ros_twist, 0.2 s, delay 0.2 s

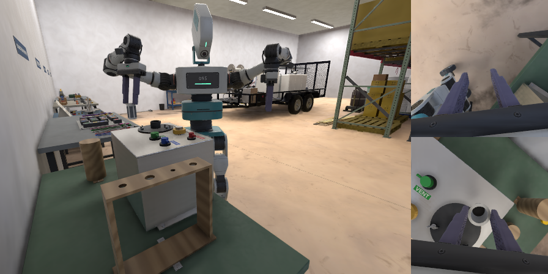R 448 -366 437, 18 -11 -98, -51 -86 0, 46. L 462 290 389, 0 0 -100, 95 -33 0, 47. Base. Camera 1362 -122 522, -95 10 -28, 11 99 -2

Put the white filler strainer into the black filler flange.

right_twist: {linear: {x: -0.066, y: 0.165, z: -0.026}, angular: {x: 0.00, y: 0.00, z: 0.00}}
right_gripper: {position: 0.044}
left_twist: {linear: {x: 0.000, y: 0.000, z: 0.000}, angular: {x: 0.00, y: 0.00, z: 0.00}}
left_gripper: {position: 0.047}
cmd_vel: {linear: {x: 0.000, y: 0.000}, angular: {z: 0.00}}
